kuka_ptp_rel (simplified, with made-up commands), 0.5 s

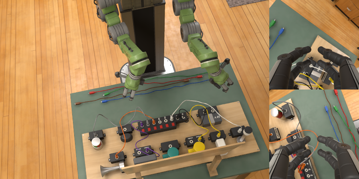R joints -12 -20 95 44 90 158 -46, 493 -193 190, 8 -32 -94, -93 32 -19, 15, tips 18 -15 147, 18 15 147, -18 16 146, -18 -16 147. L joints -2 2 68 52 86 156 -46, 555 283 190, 8 40 -91, 84 47 28, 14, tips 18 16 147, 18 -15 146, -18 -15 146, -18 16 146. Torso joints 693. Base. Camera 1218 -197 1496, -49 3 -87, 19 98 -8

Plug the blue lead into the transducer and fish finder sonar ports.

R: PTP_REL {A1 -1.37, A2 -17.56, A3 -7.34, A4 20.01, A5 -6.07, A6 -8.94, A7 -10.15}
L: PTP_REL {A1 -13.48, A2 -35.18, A3 17.28, A4 8.24, A5 -4.52, A6 -7.67, A7 -3.46}
L: GRIP(14.6)
SET_torso({t1 -8.0})
